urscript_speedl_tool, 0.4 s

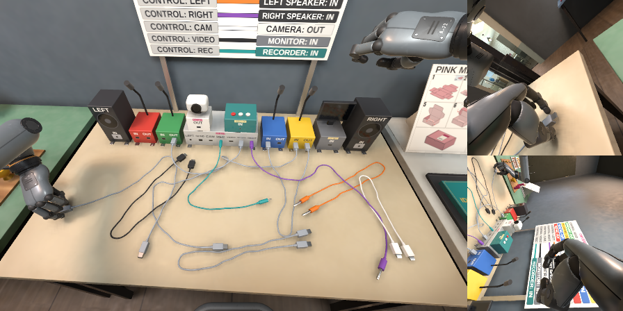R 279 206 425, 4 68 73, -92 -26 30, 8, tips 17 29 107, 25 64 108, 6 44 75, -13 41 66. L -506 580 284, 24 97 3, -44 8 89, 14, tips 17 -25 124, 25 -67 125, 6 -44 67, -13 -41 59. Base. Head 0 50. Camera 600, 0 77 64, 100 0 0

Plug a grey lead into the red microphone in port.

speedl(in_tool([0.000, 0.000, 0.000, 0.00, 0.00, 0.00]), a=5) # right
rq_move(232) # right
set_thumb([0.000, 0.000, 0.000]) # right
set_index([0.000, 0.000, 0.000]) # right
set_middle([0.000, 0.000, 0.000]) # right
set_ring([0.000, 0.000, 0.000]) # right
speedl(in_tool([-0.009, -0.003, -0.038, 0.00, 0.00, 0.00]), a=5) # left
rq_move(218) # left
set_thumb([-0.003, -0.007, 0.000]) # left
set_index([0.000, 0.000, 0.000]) # left
set_middle([0.000, -0.001, 0.011]) # left
set_ring([0.001, -0.001, 0.012]) # left
set_base([0.000, 0.000, 0.000])
set_head([0.00, 0.00])
